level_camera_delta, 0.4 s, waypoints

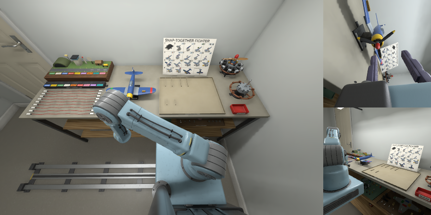R -238 637 397, -1 0 100, 0 -100 0, 50. Base. Camera 722, 0 85 53, 100 0 0

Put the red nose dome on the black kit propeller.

R500488476500500500500 B500500500
